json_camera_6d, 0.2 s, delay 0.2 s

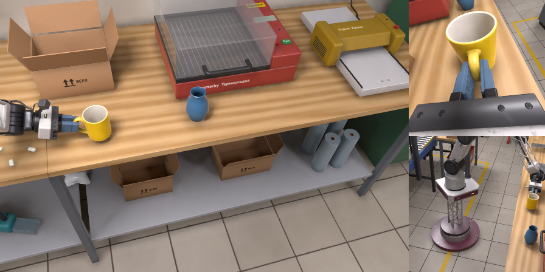R -414 -38 1161, 91 6 41, 22 77 -60, 14. Camera 981, 6 -62 -78
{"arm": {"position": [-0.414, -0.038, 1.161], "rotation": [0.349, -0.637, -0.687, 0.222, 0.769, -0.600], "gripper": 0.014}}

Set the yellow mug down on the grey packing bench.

{"arm": {"position": [-0.416, -0.028, 1.175], "rotation": [0.342, -0.638, -0.690, 0.221, 0.769, -0.600], "gripper": 0.000}}
